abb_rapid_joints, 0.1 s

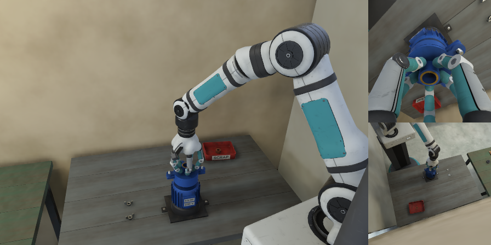R joints -22 26 108 0 46 35, 533 193 203, 0 0 -100, 98 -22 0, 31, tips 0 -24 147, 21 -7 147, 13 19 146, -14 19 148, -23 -7 147. Torso joints 742. Base. Camera -203 558 890, 77 -37 -52, -43 -90 1
MoveAbsJ [-22.1,26.1,107.9,0.1,45.8,34.8], vmax, fine, tool0;
g_MoveTo 30.9;
Set_thumb [0.0,-23.6,146.9];
Set_index [21.2,-7.0,147.0];
Set_middle [13.4,18.6,146.4];
Set_ring [-14.3,19.1,147.7];
Set_little [-22.8,-7.2,146.7];
Set_torso [741.6];
Set_base [0.0,0.0,0.0];

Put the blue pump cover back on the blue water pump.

MoveAbsJ [-22.1,26.1,107.9,0.3,45.8,34.7], vmax, fine, tool0;
g_MoveTo 31.6;
Set_thumb [0.0,-23.8,146.6];
Set_index [21.6,-6.9,146.7];
Set_middle [13.1,19.2,146.2];
Set_ring [-13.9,19.7,147.4];
Set_little [-23.3,-7.1,146.5];
